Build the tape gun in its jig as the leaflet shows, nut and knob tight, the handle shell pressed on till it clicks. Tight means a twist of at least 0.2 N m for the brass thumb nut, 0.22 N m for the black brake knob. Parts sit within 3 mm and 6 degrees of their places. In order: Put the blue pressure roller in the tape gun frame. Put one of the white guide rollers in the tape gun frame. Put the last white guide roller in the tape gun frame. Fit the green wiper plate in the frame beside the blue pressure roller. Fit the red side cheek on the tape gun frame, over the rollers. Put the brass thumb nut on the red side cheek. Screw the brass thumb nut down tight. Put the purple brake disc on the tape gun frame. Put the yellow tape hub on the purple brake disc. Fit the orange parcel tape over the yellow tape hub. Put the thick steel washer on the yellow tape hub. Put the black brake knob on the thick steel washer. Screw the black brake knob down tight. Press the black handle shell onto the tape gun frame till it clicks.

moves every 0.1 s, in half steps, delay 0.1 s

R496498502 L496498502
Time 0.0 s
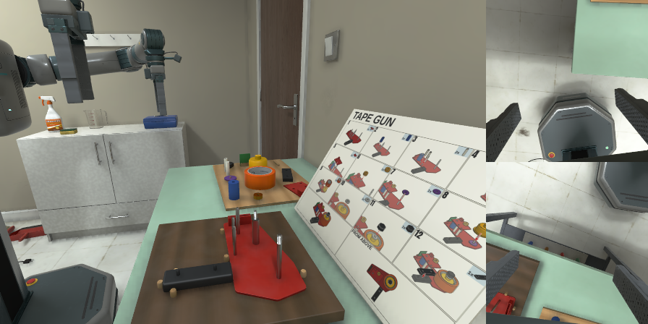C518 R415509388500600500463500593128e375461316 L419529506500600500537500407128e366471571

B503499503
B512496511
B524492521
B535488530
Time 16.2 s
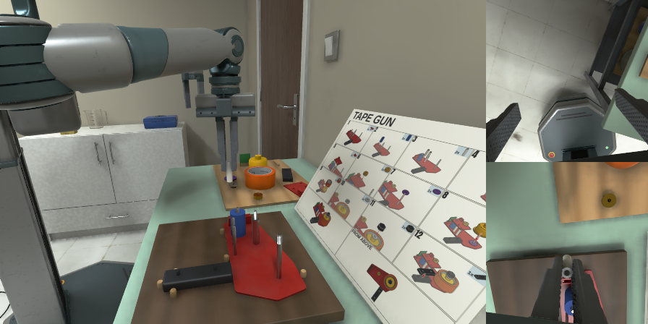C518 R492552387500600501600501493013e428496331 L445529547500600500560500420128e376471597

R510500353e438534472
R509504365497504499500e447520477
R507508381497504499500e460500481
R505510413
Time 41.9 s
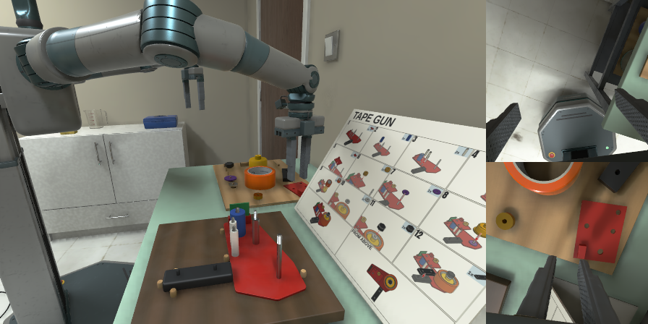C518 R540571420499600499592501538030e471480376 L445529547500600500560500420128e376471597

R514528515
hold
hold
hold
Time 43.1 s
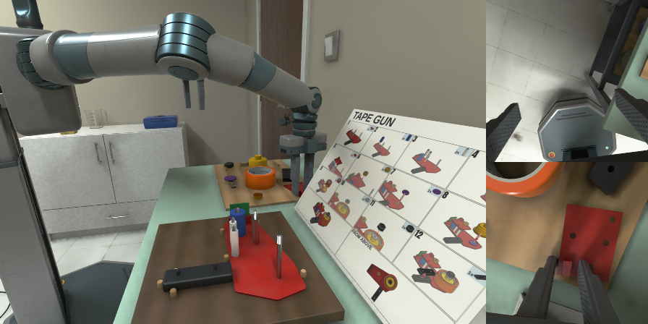C518 R543582423500600500592500538030e473485381 L445529547500600500560500420128e376471597

R496498500500500500470
hold
hold
hold
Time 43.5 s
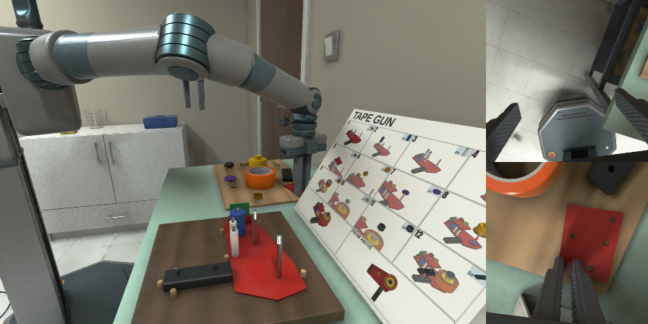C518 R542582423500600500592500538011e473485381 L445529547500600500560500420128e376471597

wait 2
R497476499
R497454499
R498428501501500497500
R493416499501506497500e494464487
R476428496500528500500e487468477
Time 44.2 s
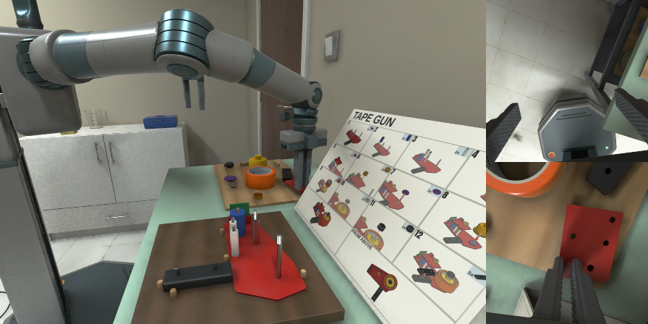C518 R543575423500600500593500538011e472481378 L445529547500600500560500420128e376471597

R455448490500556500500
R438466487500578500500
R430474483500592500500
R428474479501596502500
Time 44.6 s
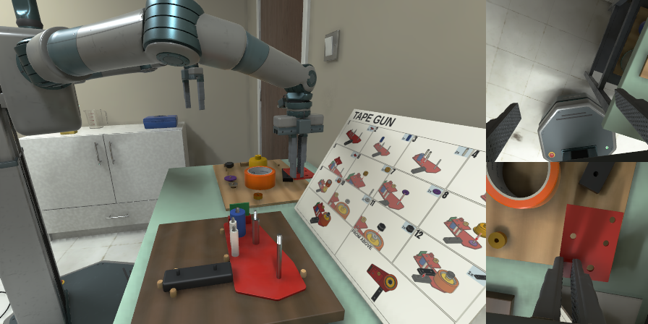C518 R536567421501600500600499508011e468478370 L445529547500600500560500420128e376471597

R426474475501598502500
R429474472501600502500
R431474467500600500500
R434474463500600500500
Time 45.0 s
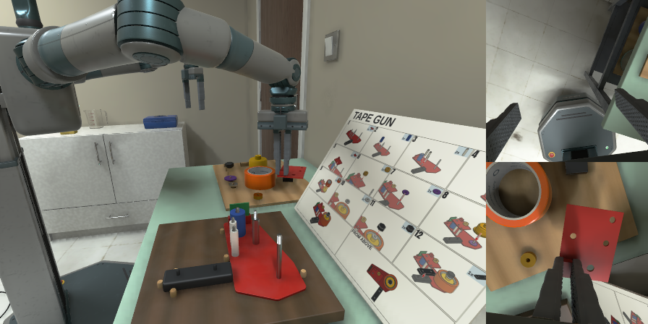C518 R525563417500600500589500454011e461479359 L445529547500600500560500420128e376471597

R436474460502600499500
R440476453500600500500
R445476449501600502500
R449478445501600502500
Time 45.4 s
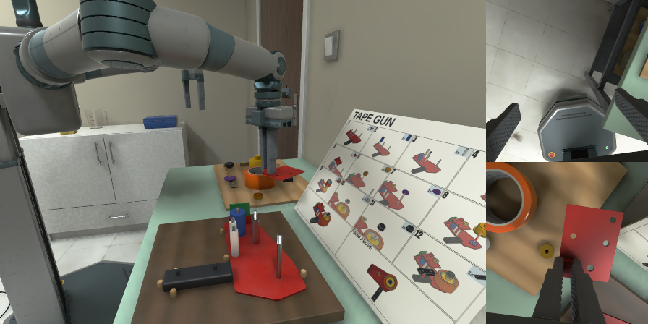C518 R515560410501600500551500414011e452482349 L445529547500600500560500420128e376471597

R454478440500600500500
R458480436500598500500
R464480433500598500500
R471484430500600500500e453528463 Le504502498
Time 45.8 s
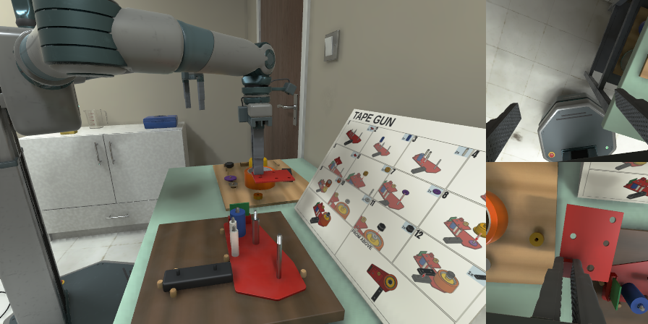C518 R508557400501600500497500400011e443486341 L445529547500600500560500420128e376471597

R476486427500600500500e455530466
R481488427500600500500e457532470
R484490425500600500500
R490494423498598501500
